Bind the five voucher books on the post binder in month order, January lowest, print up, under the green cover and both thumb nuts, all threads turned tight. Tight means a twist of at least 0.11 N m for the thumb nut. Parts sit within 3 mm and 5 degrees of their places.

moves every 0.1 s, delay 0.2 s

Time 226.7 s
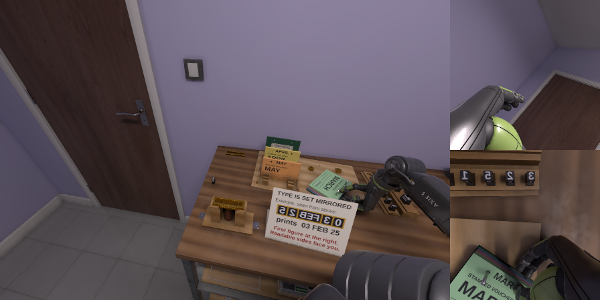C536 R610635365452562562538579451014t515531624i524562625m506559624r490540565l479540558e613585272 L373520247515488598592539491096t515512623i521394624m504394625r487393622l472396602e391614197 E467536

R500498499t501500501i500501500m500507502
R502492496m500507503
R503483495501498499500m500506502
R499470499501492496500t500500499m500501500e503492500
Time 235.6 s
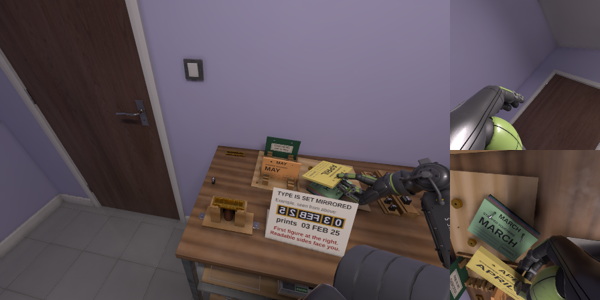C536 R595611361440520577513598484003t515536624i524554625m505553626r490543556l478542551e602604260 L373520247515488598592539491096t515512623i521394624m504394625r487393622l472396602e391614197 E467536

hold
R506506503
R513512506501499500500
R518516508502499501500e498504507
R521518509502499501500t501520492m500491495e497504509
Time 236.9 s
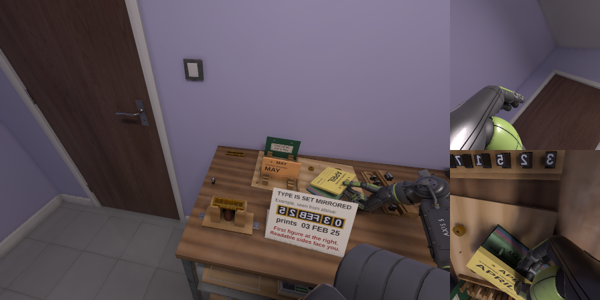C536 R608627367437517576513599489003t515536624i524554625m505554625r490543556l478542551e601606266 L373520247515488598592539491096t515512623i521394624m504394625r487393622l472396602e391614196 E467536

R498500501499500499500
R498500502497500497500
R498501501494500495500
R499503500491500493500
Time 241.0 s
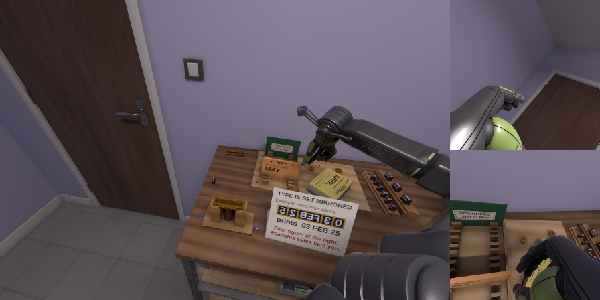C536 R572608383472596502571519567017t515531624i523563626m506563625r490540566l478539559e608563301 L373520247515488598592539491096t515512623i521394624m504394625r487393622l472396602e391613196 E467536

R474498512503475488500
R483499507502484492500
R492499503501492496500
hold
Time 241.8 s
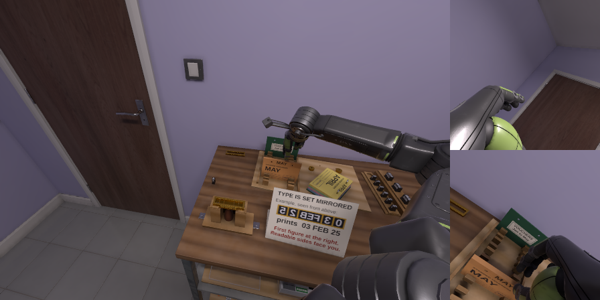C536 R557607391500600500530500595017t515531624i523563626m506563625r490540566l478539559e602557312 L373520247515488598592539491096t515512623i521394624m504394625r487393622l472396602e391613196 E467536

R500498498
hold
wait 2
R500505500
R500512500
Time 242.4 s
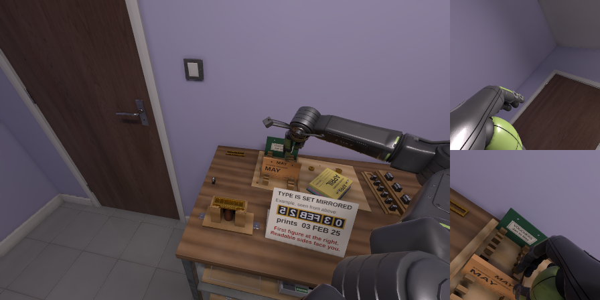C536 R557607391500600500530500595017t515531624i523563626m506563625r490540566l478539559e602557312 L373520247515488598592539491096t515512623i521394624m504394625r487393622l472396602e391613196 E467536

R500516500
R500516499
R500513499
R500508499
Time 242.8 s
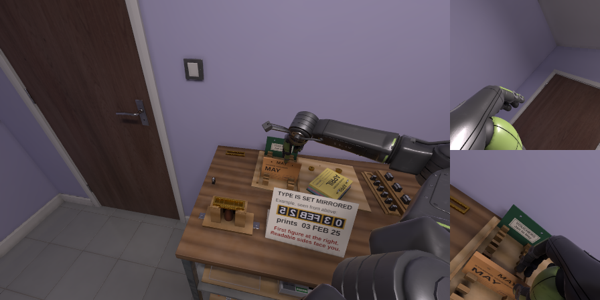C536 R557610391500600500530500595017t515531624i523563626m506563625r490540566l478539559e602557312 L373520247515488598592539491096t515512623i521394624m504394625r487393622l472396602e391613196 E467536

R500503499
hold
hold
Rt500504500i500494500m500495500
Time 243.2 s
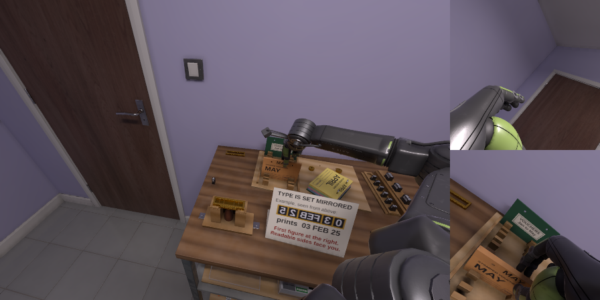C536 R557616391500600500531500595017t515531624i523563626m506563625r490540566l478539559e602557312 L373520247515488598592539491096t515512623i521394624m504394625r487393622l472396602e391613196 E467536

hold
Rt500504500i500494500m500495500
Rt500504500i500494500m500495500
Rt500504500i500494500m500495500
Rt500499500i500499499m500494500
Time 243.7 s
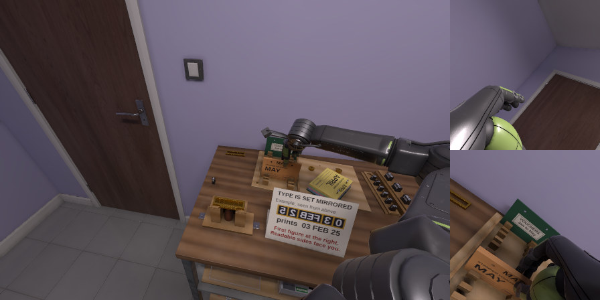C536 R557616391500600500530500595009t515534624i523558626m506559625r490540566l478539559e602557312 L373520247515488598592539491096t515512623i521394624m504394625r487393622l472396602e391613196 E467536

Rt500505498i499496498m500498498
Rt501513496i499493497m499496497r500500498l501500498
Rt502521492i498490496m499493495r500500497
Rt502521492i498489496m499492496l501501497
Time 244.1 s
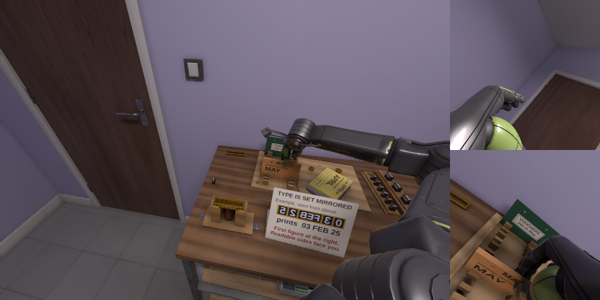C536 R557616391500600500531500595006t515534625i524555626m507555626r490540566l478539559e602557312 L373520247515488598592539491096t515512623i521394624m504394625r487393622l472396602e391613196 E467536

Rm499491496r500500497l501500497
Ri497489496r500500497
Rr500500497l500500498
Rr500500497l500500498
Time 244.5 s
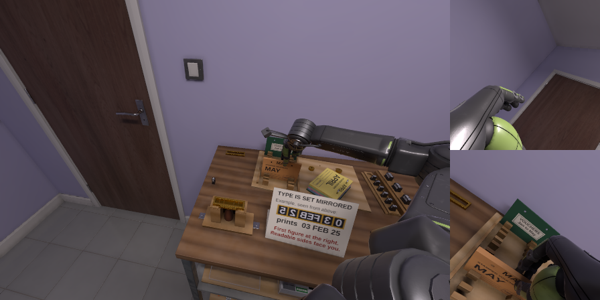C536 R557616391500600500531500595003t515537624i525554626m506555625r490540563l479539556e602557312 L373520247515488598592539491096t515512623i521394624m504394625r487393622l472396602e391613196 E467536

hold
Rr500501497l500501498
hold
R500497499
R500489499r499501499l500501499
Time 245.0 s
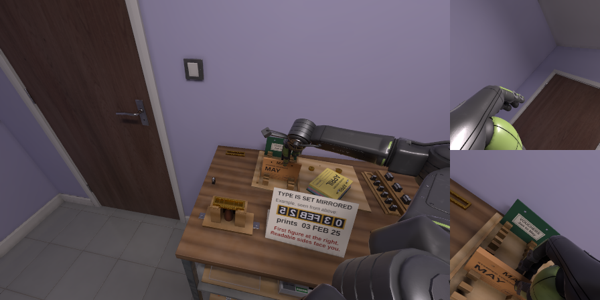C536 R557616391500600500530500595003t515537624i524554626m505555625r490540558l479540553e602557312 L373520247515488598592539491096t515512623i521394624m504394625r487393622l472396602e391613196 E467536

R501480499
R506473496500503502500
R514470491499506505500r500501499l500501499
R523475485498513511500
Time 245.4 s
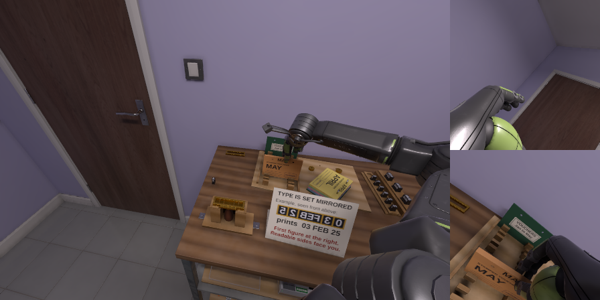C536 R558610391500600500531500595003t515537624i524554626m505555625r490541557l478541552e602557311 L373520247515488598592539491096t515512623i521394624m504394625r487393622l472396602e391613196 E467536

R529484480497520517500e515518473
R532492477496524522500
R532498476496526525500
R531502476495528525500
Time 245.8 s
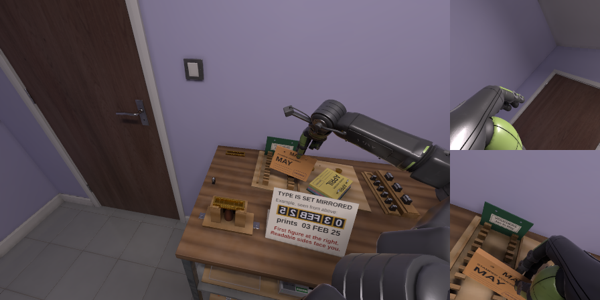C536 R566602385484599499548509587003t515537624i524554626m505555625r490542556l478542551e608562303 L373520247515488598592539491096t515512623i521394624m504394625r487393622l472396602e391613196 E467536

R529504476495528525500e508526466
R527506478495528525500e504528469
R525508479495528525500e502527468
R523509480495527524500e500524470
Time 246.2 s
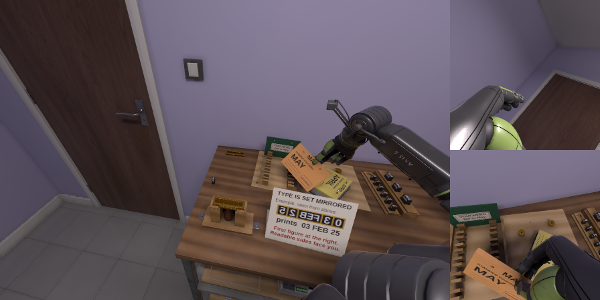C536 R579603374444583510571541557003t515537624i524554626m505555625r490542556l478542551e613573288 L373520247515488598592539491096t515512623i521394624m504394625r487393622l472396602e391613196 E467536

R520508480495527525500e497525471
R517508482495528525500e495524473
R515508485496528525500e493524475
R511509487496527525500e491523477
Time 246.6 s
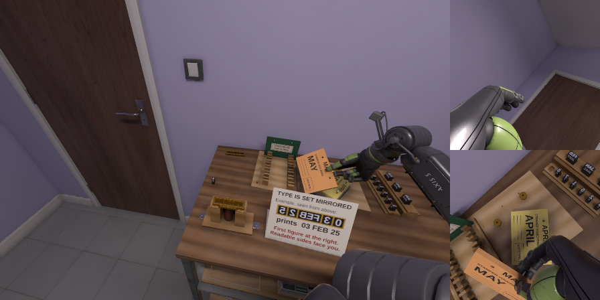C536 R588606366425558533566572522003t515537624i524554626m505555625r490542556l478542551e612584274 L373520247515488598592539491096t515512623i521394624m504394625r487393622l472396602e391613196 E467536

R508508489495527525500e489523479
R505507491495526523500e488522482
R503507494496524521500
R501505496497518516500
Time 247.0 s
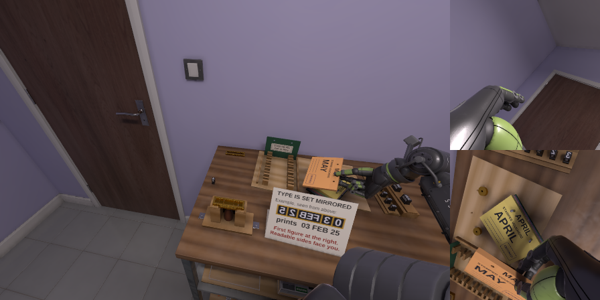C536 R593609362428532561537593494003t515537624i524554626m505555625r490542556l478542551e608595264 L373520247515488598592539491096t515512623i521394624m504394625r487393622l472396602e391613197 E467536

R499503498498511511500
R499500500499505505500
hold
R499499500
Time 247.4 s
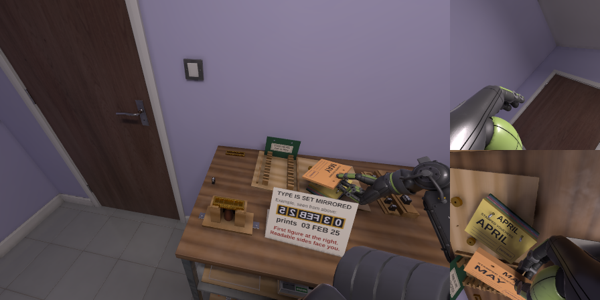C536 R594611361439521576513598484003t515537624i524554626m505555625r490542556l478542551e605601259 L373520247515488598592539491096t515512623i521394624m504394625r487393622l472396602e391613197 E467536

hold
R500500501
R506504503499501498500
R513510506497501497500e503496507
R518515508495501496500e504494512
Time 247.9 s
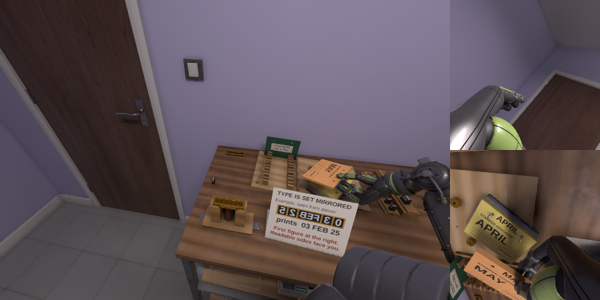C536 R595611361439521576513598484003t515537624i524554626m505555625r490542556l478542551e605601259 L373520247515488598592539491096t515512623i521394624m504394625r487393622l472396602e391613197 E467536

R520517510494501495500e505492514
R520517510494501495500e506491514
R518516508494500496500e505492513
R512514505496500497500
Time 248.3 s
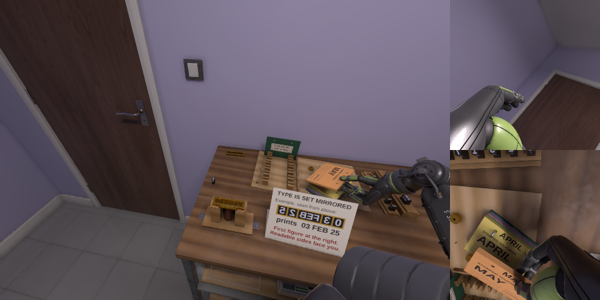C536 R602618364441530575519596477003t515537624i524554626m505555625r490542556l478542551e606599263 L373520247515488598592539491096t515512623i521394624m504394625r487393622l472396602e391614197 E467536

R505511502t502519493i497488495r500501499
R501507501
R499505500
R498503500
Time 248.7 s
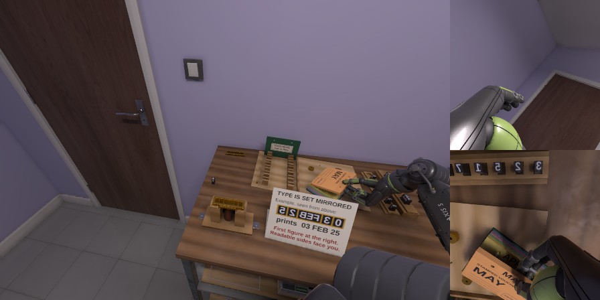C536 R608624366443536573522593471003t515537624i524554626m505555625r490542556l478542551e607596267 L373520247515488598592539491096t515512623i521394624m504394625r487393622l472396602e391613196 E467536

R499502500499501499500
R498502501
R498502502497500498500
R498501501494500496500
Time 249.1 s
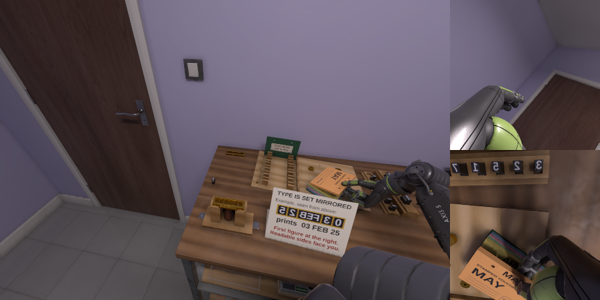C536 R608627366443537574522593471003t514537624i523554626m505555625r490543556l478542551e607597267 L373520247515488598592539491096t515512623i521394624m504394625r487393622l472396602e391613197 E467536

R499501500493500494500
R499500500
R499499500498500498500
hold
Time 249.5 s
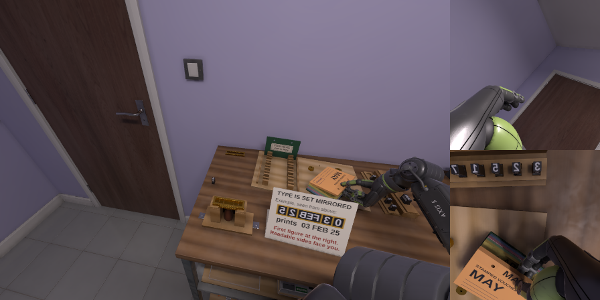C536 R608628367445544571527590465003t514537624i523555626m505555626r490543556l478542551e609594269 L373520247515488598592539491096t515512623i521394624m504394625r487393622l472396602e391613196 E467536

hold
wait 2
Rt501509497i499493497m500495497
R500499499499500499500t500499500i500499500m500499500
R501499498498500498500t500498500i500502500m500502500e500500502
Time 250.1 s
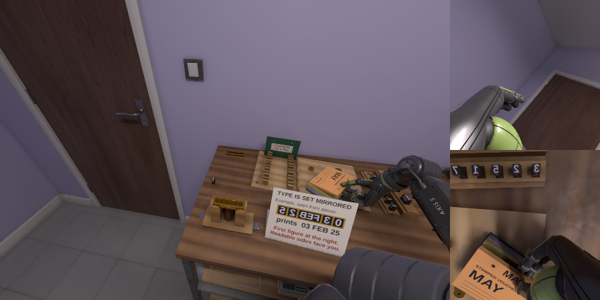C536 R608628367446546570528589464003t514537624i523555626m505555626r490543556l478542551e609593269 L373520247515488598592539491096t515512623i521394624m504394625r487393622l472396602e391613197 E467536

R502498497497499497500t500496500i500504500m500504500
R502499496495499496500t500495500i500510500m500507499r500499502l500499501
R502501495493500494500t501495500i500508499r500497503l501497503
R501505497493500494500t501498500i501504499r500498506l500499504
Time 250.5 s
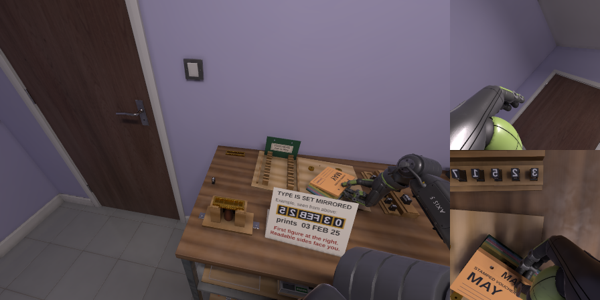C536 R609628365447550568531586461010t514534624i523558626m505558626r490543556l478542551e610593269 L373520247515488598592539491096t515512623i521394624m504394625r487393622l472396602e391613196 E467536

R500507499494500495500i501499499m501501500r500499504l500499503
R499506500496500497500r500500503l500501504
R499504500r500500502l501499505
Rr500500502l501499504
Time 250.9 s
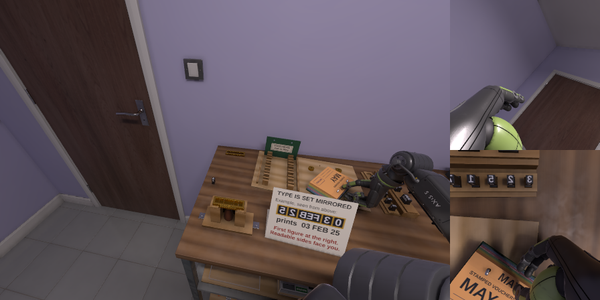C536 R609631364451561563538579453017t515531624i524563625m506563625r490540561l478540555e611589272 L373520247515488598592539491096t515512623i521394624m504394625r487393622l472396602e391613196 E467536

Rr500500502
Rr500500502
Rr500500502
Rt500501501r500500502
hold
R498499501
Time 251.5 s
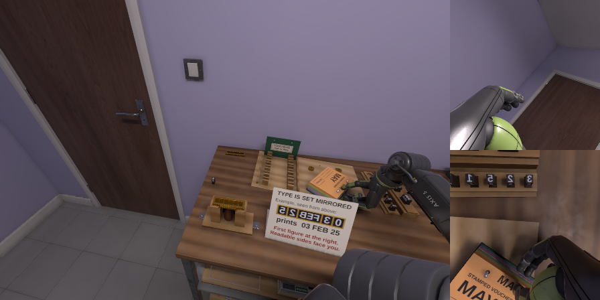C536 R609631364451561562538579452017t515531624i524563625m506563625r490540565l479539559e611588272 L373520247515488598592539491096t515512623i521394624m504394625r487393622l472396602e391613196 E467536

R498500501
hold
hold
R501493497t499500499e499502499
R503485495500499499500
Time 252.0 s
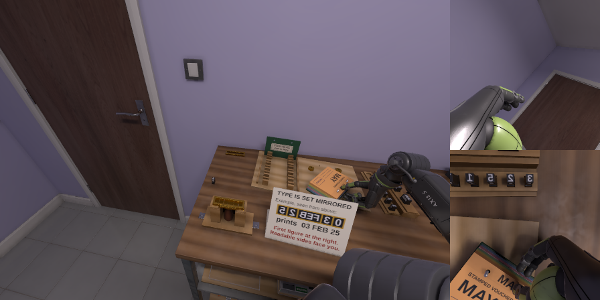C536 R609631364451561563538579452017t515531625i524563625m506563625r490540566l479539559e611588272 L373520247515488598592539491096t515512623i521394624m504394625r487393622l472396602e391613197 E467536

R501476501501494496500t500500499
R495471510501487493500
R486473524501478488500e503480527
R479479536502470484500e500477537
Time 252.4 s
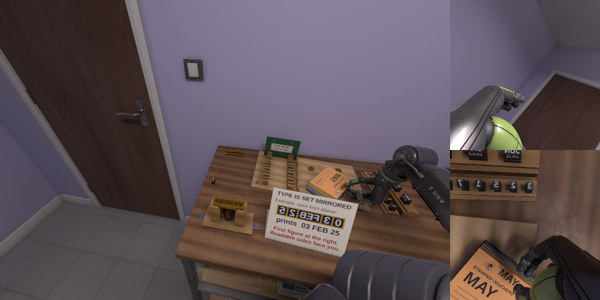C536 R610626363451562561542578454016t515531624i524563625m506563625r490540566l479539559e612587272 L373520247515488598592539491096t515512623i521394624m504394625r487393622l472396602e391614197 E467536

R475484541503467482500e498473540
R473487542503467482500e495471539
R473488541503468482500e491471540
R474488540504468482500e488471538
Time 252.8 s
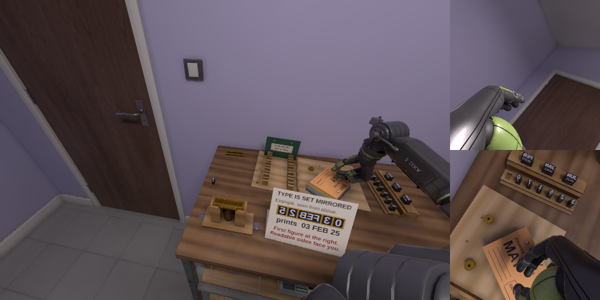C536 R602617376444572541572567481016t515531624i524563625m506563625r490540566l479539559e612577286 L373521247515488598592539491096t515512623i521394624m504394625r487393622l472396602e391614196 E467536

R473488540504467482500e484471538
R473488540503467482500e480469537
R472488540503467482500e477470536
R471488539504467482500e475476534
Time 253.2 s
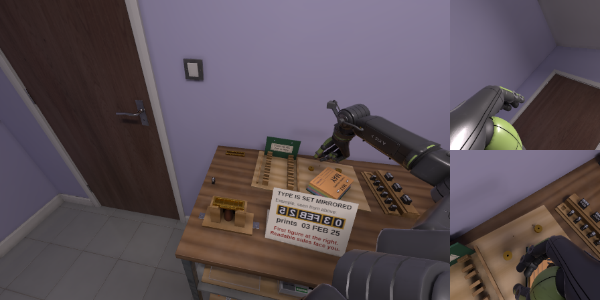C536 R590612396453587515586541530016t515531624i524563625m506563625r490540566l479539559e607563304 L373520247515488598592539491096t515512623i521394624m504394625r487393622l472396602e391613196 E467536

R471489539504467483500
R472490539504467483500
R472491538504468482500
R473494535503469483500
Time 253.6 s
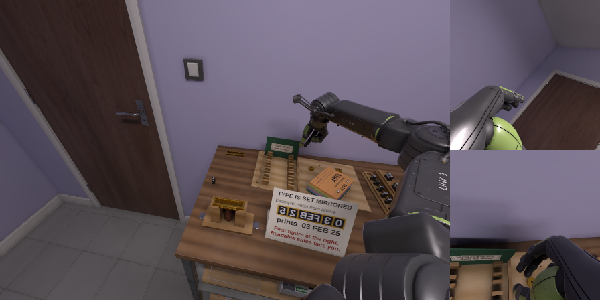C536 R579607413475597501567517572016t515531624i524563625m506563625r490540566l479539559e595552319 L373520247515488598592539491096t515512623i521394624m504394625r487393622l472396602e391613196 E467536

R479496527503476487500
R486497518503484492500
R494498508502492496500
hold
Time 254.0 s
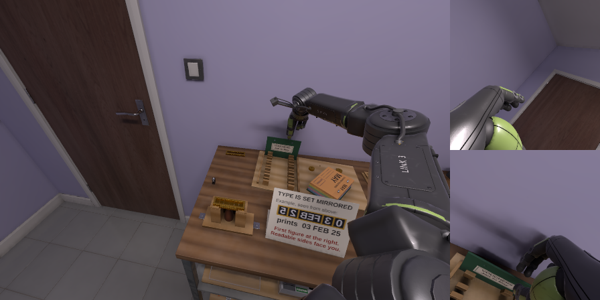C536 R570606427498600499535501594016t515531624i524563625m506563625r490540566l479539559e581548330 L373521247515488598592539491096t515512623i521394624m504394625r487393622l472396602e391613196 E467536

hold
hold
hold
hold
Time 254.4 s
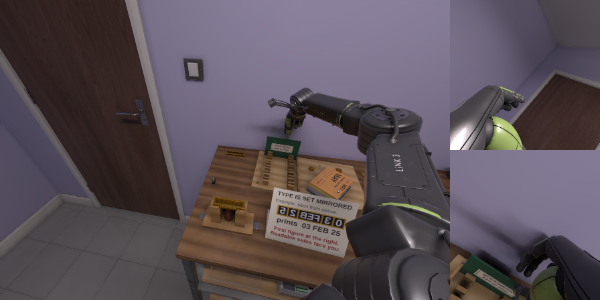C536 R569606429500600500531500595016t515531624i524563625m506563625r490540566l479539559e579548332 L373520247515488598592539491096t515512623i521394624m504394625r487393622l472396602e391613196 E467536

R501498498
hold
hold
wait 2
R499505499
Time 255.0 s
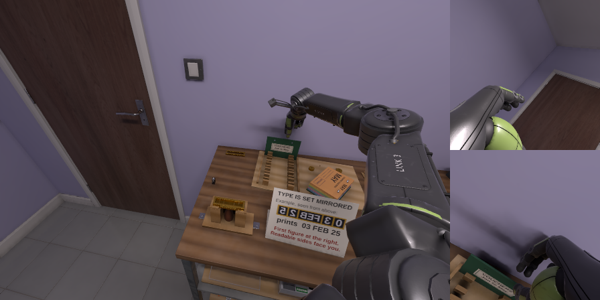C536 R569605429500600500531500595016t515531624i524563625m506563625r490540566l479539559e579548331 L373520247515488598592539491096t515512623i521394624m504394625r487393622l472396602e391613196 E467536

R499511499499500501500
R499515499
R499515499
R500512499
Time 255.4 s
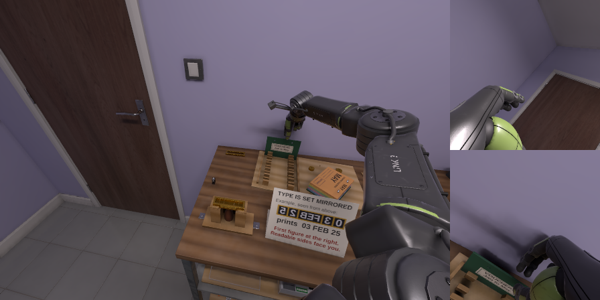C536 R569609429500600499531501595016t515531624i524563625m506563625r490540566l479539559e579549332 L373521247515488598592539491096t515512623i521394624m504394625r487393622l472396602e391613196 E467536

R500507499
R500502499
hold
hold
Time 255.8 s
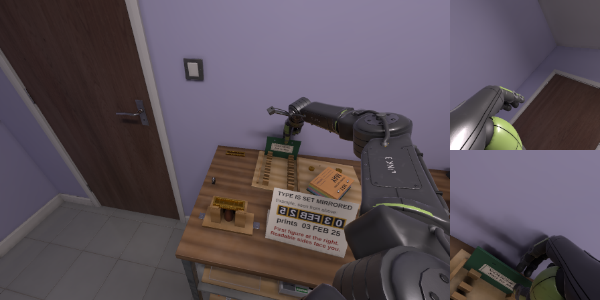C536 R569614429500600499531501595016t515531624i524563625m506563625r490540566l479539559e578551332 L373520247515488598592539491096t515512623i521394624m504394625r487393622l472396602e391613196 E467536

Rt500503501i500496501m500495500
hold
Rt500504500i500495500m500494500
Rt500506500i500493500m500494500
Rt500506500i500493500m500494500
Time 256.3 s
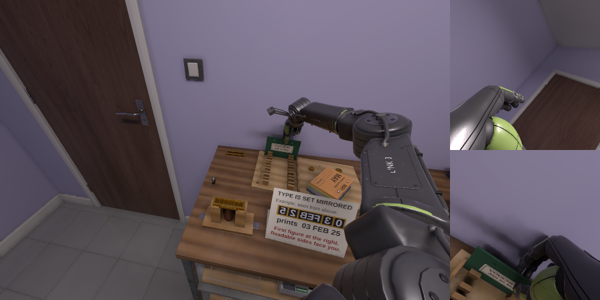C536 R569614429500600499531501595012t515533625i524560626m506560626r490540566l479539559e578552333 L373520247515488598592539491096t515512623i521394624m504394625r487393622l472396602e391613196 E467536

Rt500505500i500493500m500494500
Rt500504500m500498500
Rt501507497i499495498m499497498
Rt501514494i498493497m499495496r500500497l500500498
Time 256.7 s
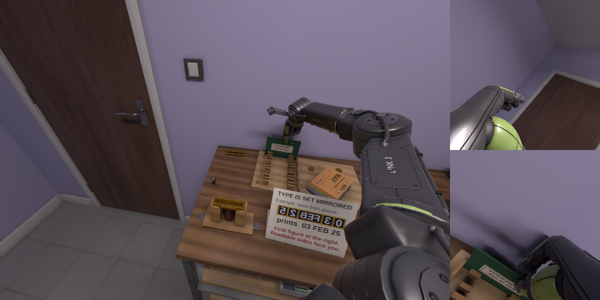C536 R569614429500600499531501595000t515538625i524553626m507553626r490540566l479539559e578551333 L373520247515488598592539491096t515512623i521394624m504394625r487393622l472396602e391613196 E467536

Rt502519492i497491496m499492495l501500497
Rr500500497
Rr500500497l501501497
Rr500500497
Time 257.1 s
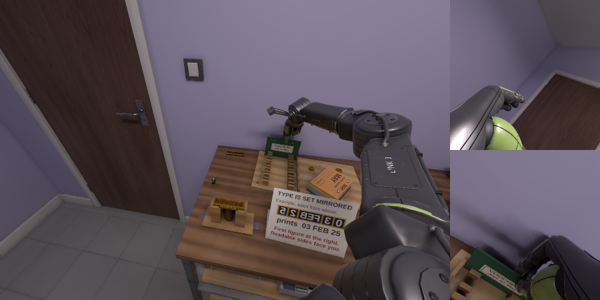C536 R569614429500600499531501595000t515539624i524552626m506552625r490540563l479539557e578552332 L373520247515488598592539491096t515512623i521394624m504394625r487393622l472396602e391613196 E467536

R500496498l500500498
R500488498r500500497l500500498
R501479498
R505472493500503502500r500501497l500501498
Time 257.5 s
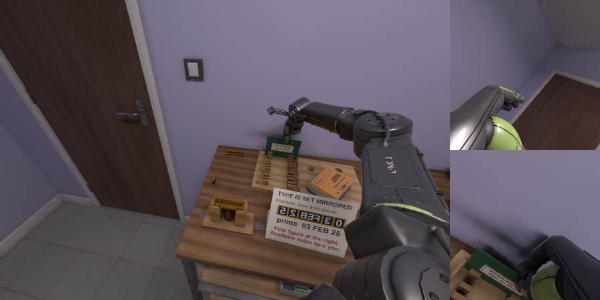C536 R569614429500600499531501595000t515539624i524552626m506552625r490540560l479540554e578551332 L373520247515488598592539491096t515512623i521394624m504394625r487393622l472396602e391613196 E467536

R511470484499506505500
R518476470498513511500
R523484458497519517500r499501499l500501499
R524490449496524522500
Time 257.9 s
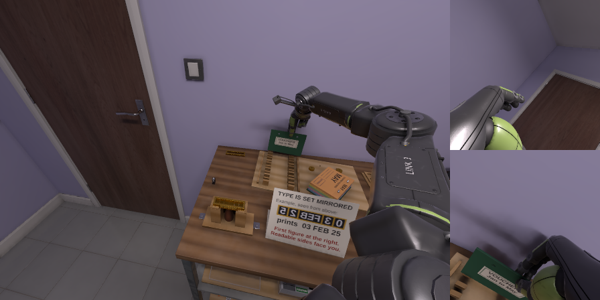C536 R571604426496600499535502594000t515539624i524552626m506553625r491541557l479540552e583548329 L373521247515488598592539491096t515512623i521394624m504394625r487393622l472396602e391613196 E467536

R523493445496527525500
R521495445495528526500r500502499
R520497447495528526500
R518501449495528525500
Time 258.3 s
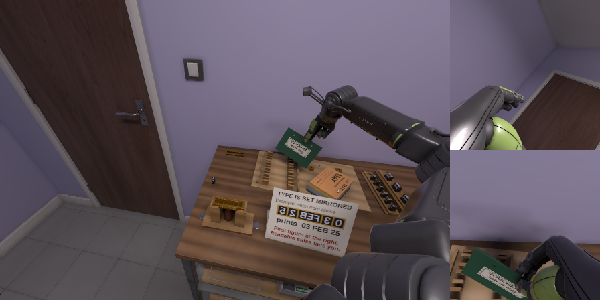C536 R581599403460592503564525573000t515539624i524552626m506553625r490542557l478541551e601556312 L373520247515488598592539491096t515512623i521394624m504394625r487393622l472396602e391613196 E467536

R517504452494528526500e516535454
R515508456495528526500e510536456
R513512459495528526500e505535456
R511514463495527526500e501532457
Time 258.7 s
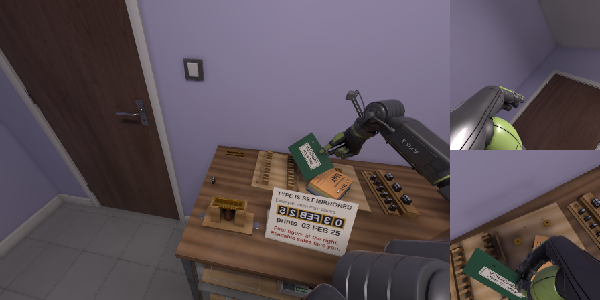C536 R587599382433571521572557540000t515539624i524552626m506553625r490543556l478541551e612570292 L373520247515488598592539491096t515512623i521394624m504394625r487393622l472396602e391613196 E467536

R509514468495527526500e497530460
R507514473495527525500e493529464
R505514478495527525500e490528467
R502513483495526524500e488526472
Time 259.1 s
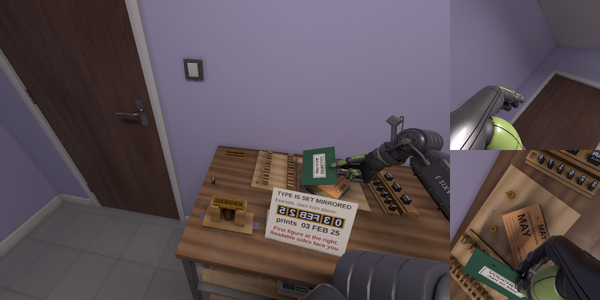C536 R591604369424548544557581511000t515539624i524552626m506553625r490543556l478541551e612585273 L373520247515488598592539491096t515512623i521394624m504394625r487393622l472396602e391613196 E467536

R500512488496524522500e487524477
R500509493497518516500
R500505497498511510500
R499502499499505505500
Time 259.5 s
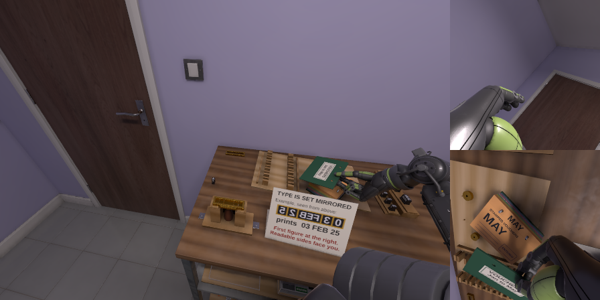C536 R593610362436523573521597487000t515539624i524552626m506553625r490543556l478541551e607597260 L373520247515488598592539491096t515512623i521394624m504394625r487393622l472396602e391614197 E467536

hold
R499499501
hold
hold
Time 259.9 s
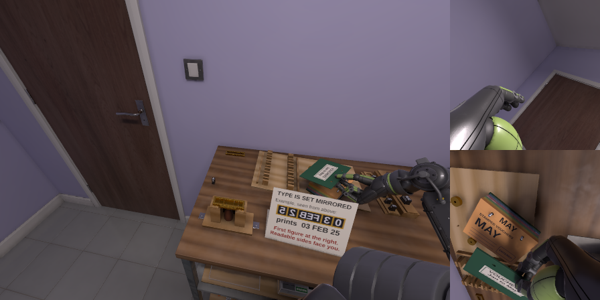C536 R594611361440520577513598485000t515539624i524552626m506553625r490543556l478541551e606600258 L373520247515488598592539491096t515512623i521394624m504394625r487393622l472396602e391614197 E467536

hold
R499499501
hold
R499500501
hold
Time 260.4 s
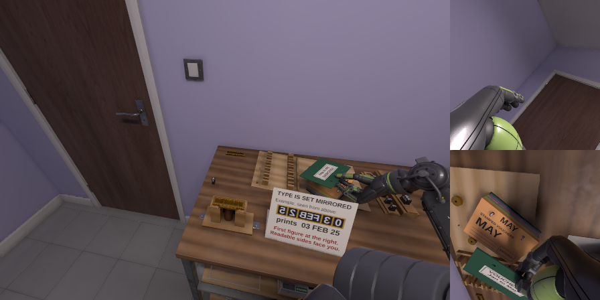C536 R593611362439520577513598485000t515539624i524552626m506553625r490543556l478541551e606599258 L373520247515488598592539491096t515512623i521394624m504394625r487393622l472396602e391614197 E467536

hold
hold
R508504502497500498500
R518510504493501495500
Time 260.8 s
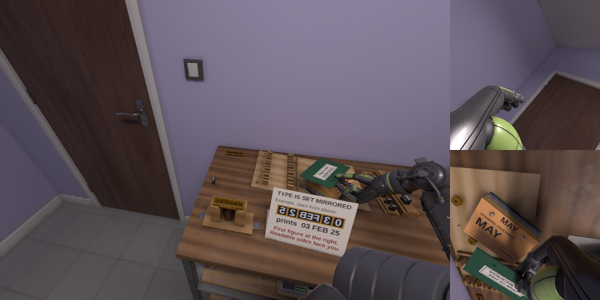C536 R593611362439520577513598485000t515539624i524552626m506553625r490543556l478541551e606599258 L373520247515488598592539491096t515512623i521394624m504394625r487393622l472396602e391614197 E467536

R525514505490501493500e509486514
R527516506489501493500e508486517
R524516506490501493500e507486516
R519515504492500494500
